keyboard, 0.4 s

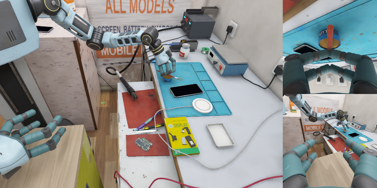R -227 351 264, 34 21 92, 94 -13 -32, 66, tips 19 -41 131, 19 42 131, -19 41 131, -19 -41 131. L 175 510 707, 57 80 -19, 33 -1 95, 0, tips 19 6 109, 19 -7 109, -19 -6 109, -19 6 109. Camera 637, 3 68 73, 100 -4 0

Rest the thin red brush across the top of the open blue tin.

R> x1 L> d1 f9 z5 thumb 0 9 2 index 0 -10 3 middle 0 -11 3 ring 0 11 3
